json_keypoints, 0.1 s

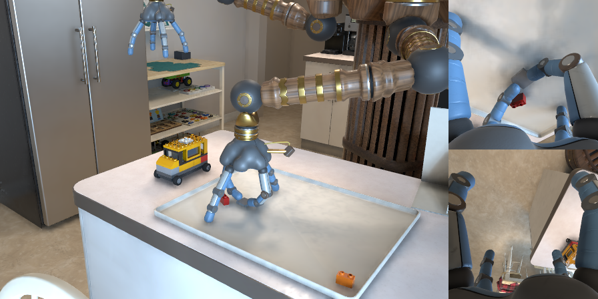R 751 -350 1233, 0 0 -100, 0 100 0, 195, tips 0 -110 179, 109 0 179, 0 109 179, -109 0 179. L 713 410 928, 0 0 -100, -39 92 1, 25, tips 0 22 163, 125 0 173, 0 -22 163, -126 0 172. Base. Camera 1128 1309 1439, -35 -87 -35, -93 37 1
{"right": {"points": [751.6, -349.9, 1353.0, 751.3, -457.7, 1233.1, 751.3, -242.3, 1232.9], "thumb": [0.0, -109.6, 178.9], "index": [109.4, 0.0, 179.0], "middle": [0.0, 109.4, 179.0], "ring": [-109.4, 0.0, 179.0]}, "left": {"points": [713.4, 409.3, 1047.6, 704.3, 430.5, 927.7, 721.6, 389.1, 927.5], "thumb": [0.0, 22.3, 162.8], "index": [125.4, 0.1, 172.8], "middle": [0.2, -22.2, 162.8], "ring": [-126.1, -0.1, 172.3]}, "base": [0.0, 0.0, 0.000]}

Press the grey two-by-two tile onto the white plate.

{"right": {"points": [752.0, -349.7, 1352.9, 751.6, -457.5, 1233.0, 751.6, -242.1, 1232.9]}, "left": {"points": [713.7, 409.4, 1049.7, 707.3, 423.6, 929.7, 718.8, 396.0, 929.6], "thumb": [0.0, 18.3, 160.4], "index": [121.4, 0.1, 174.8], "middle": [0.3, -16.2, 158.9], "ring": [-120.8, -0.1, 175.3]}}
